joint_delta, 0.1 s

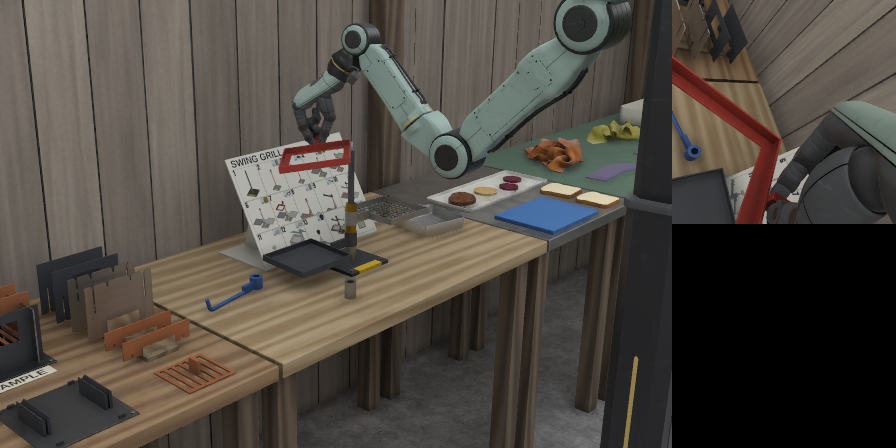R joints -1 37 100 9 -104 -27, 716 48 356, 1 -17 -98, 86 50 -8, 0, tips 18 45 147, 23 65 150, 8 54 75, -14 56 137. Torso joints 710. Base. Camera -634 1687 887, 58 -74 -33, -79 -62 0

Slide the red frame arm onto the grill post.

R501503509454500563500t507534483i508464480m500500500r500503502 B500500500
